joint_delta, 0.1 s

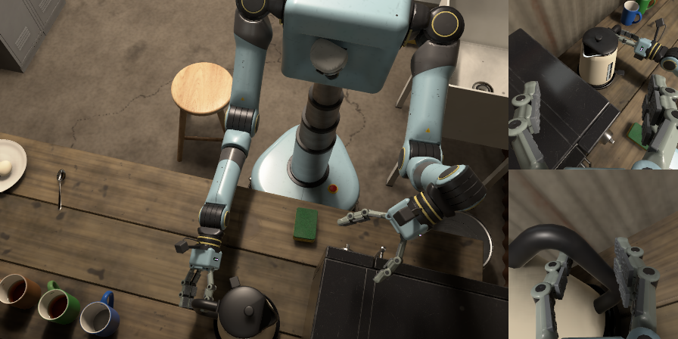R joints 39 -2 61 8 -17 -157, 806 -210 960, 99 6 -15, -3 -84 -54, 48. L joints 66 3 85 43 -103 156, 662 119 1233, 52 -63 -58, -77 -64 0, 104. Torso joints 435. Camera 952 -24 2104, -43 -11 -90, -24 97 0

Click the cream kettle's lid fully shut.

R498500504505499505494 L499500503501499502500
